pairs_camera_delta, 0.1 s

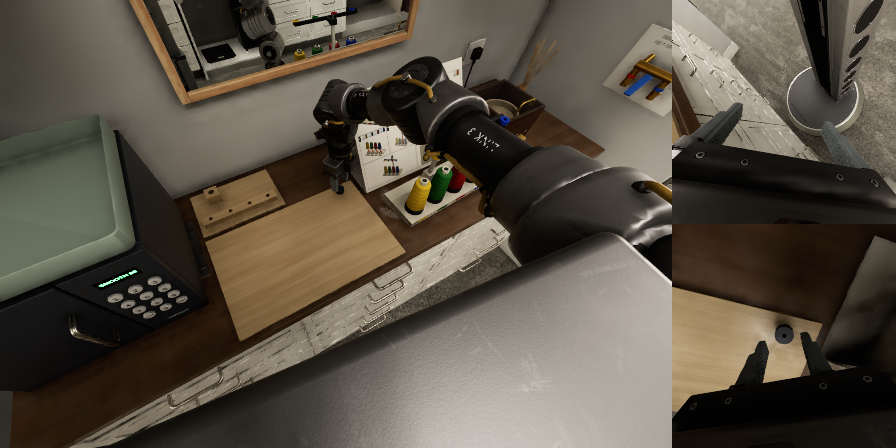R 12 -131 873, 0 54 84, 56 -70 45, 46. L -214 451 556, 65 26 72, -39 92 1, 110. Base. Head -22 57. Camera 1621, 0 -54 -84

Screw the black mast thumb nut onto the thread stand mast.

R: position x=+0 y=+11 z=+19 rotation rx=+0.0 ry=-0.5 rz=-0.8 | L: position x=+0 y=+0 z=+0 | base forward=+0 left=+0 turn_left=+0.0 | head pan=+0.1 tilt=+0.0
